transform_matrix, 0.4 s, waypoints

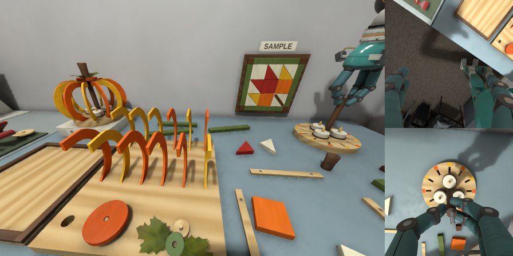R 342 -615 122, 1 -4 -100, -40 -92 3, 4, tips 0 -10 145, 12 10 146, -12 10 145. L 299 371 316, 0 0 -100, 0 -100 0, 126, tips 0 75 145, 12 -74 147, -12 -74 147. Base. Head -25 29. Camera 190 -39 234, 79 -37 -48, -43 -90 0
right matrix: 0.918 -0.397 0.011 0.342 -0.397 -0.917 -0.035 -0.615 0.024 0.028 -0.999 0.122; gripper: 0.004; thumb: 0.000 -0.010 0.145; index: 0.012 0.010 0.146; middle: -0.012 0.010 0.145
left matrix: 1.000 0.003 0.005 0.299 0.003 -1.000 -0.002 0.371 0.005 0.002 -1.000 0.316; gripper: 0.126; thumb: 0.000 0.075 0.145; index: 0.012 -0.074 0.147; middle: -0.012 -0.074 0.147
base: 0.000 0.000 0.000
head: -0.441 0.499

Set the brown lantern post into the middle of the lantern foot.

right matrix: 0.428 -0.904 -0.014 0.344 -0.903 -0.427 -0.035 -0.616 0.026 0.028 -0.999 0.120; gripper: 0.000; thumb: 0.000 -0.001 0.141; index: 0.012 0.002 0.143; middle: -0.012 0.002 0.142
left matrix: 1.000 0.003 0.004 0.299 0.003 -1.000 -0.002 0.371 0.004 0.002 -1.000 0.316
